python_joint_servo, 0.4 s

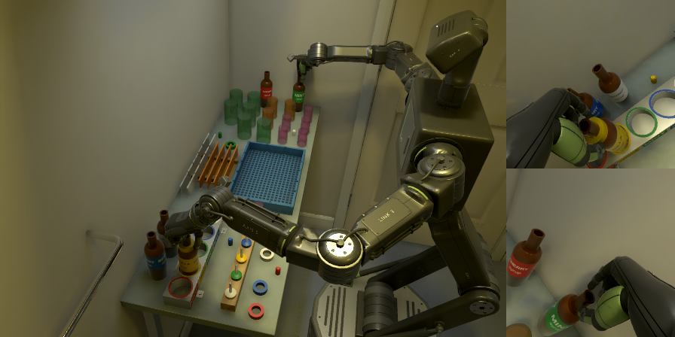R joints 45 79 -48 90 -146 76 -100, 469 -634 166, 8 -19 -98, 41 -89 21, 17, tips 15 25 125, 15 70 125, 6 43 74, -10 40 66, -22 39 60. L joints 75 51 -74 74 69 -56 20, 631 345 147, -1 -1 -100, -100 7 1, 26, tips 14 -18 124, 15 -73 125, 7 -45 63, -10 -43 56, -22 -42 51. Torso joints 434. Base. Camera 305 1026 1021, 16 -75 -64, -97 -23 2
right.servo_j([0.791, 1.381, -0.834, 1.564, -2.546, 1.332, -1.747])
right.gripper.move(0.017)
right.move_thumb(0.015, 0.025, 0.125)
right.move_index(0.015, 0.070, 0.125)
right.move_middle(0.006, 0.043, 0.074)
right.move_ring(-0.010, 0.040, 0.066)
right.move_little(-0.022, 0.039, 0.060)
left.servo_j([1.302, 0.898, -1.286, 1.283, 1.196, -0.980, 0.353])
left.gripper.move(0.026)
left.move_thumb(0.014, -0.018, 0.124)
left.move_index(0.015, -0.073, 0.125)
left.move_middle(0.007, -0.045, 0.063)
left.move_ring(-0.010, -0.043, 0.056)
left.move_little(-0.022, -0.042, 0.051)
torso.move(0.434)
base.move(0.000, 0.000, 0.000)

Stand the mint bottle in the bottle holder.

right.servo_j([0.776, 1.375, -0.842, 1.557, -2.556, 1.315, -1.729])
right.gripper.move(0.009)
right.move_thumb(0.015, 0.029, 0.125)
right.move_index(0.015, 0.064, 0.125)
right.move_middle(0.007, 0.044, 0.075)
right.move_little(-0.021, 0.040, 0.060)
left.gripper.move(0.034)
left.move_thumb(0.015, -0.013, 0.124)
left.move_index(0.015, -0.081, 0.125)
left.move_middle(0.006, -0.043, 0.072)
left.move_ring(-0.010, -0.041, 0.061)
left.move_little(-0.021, -0.039, 0.057)
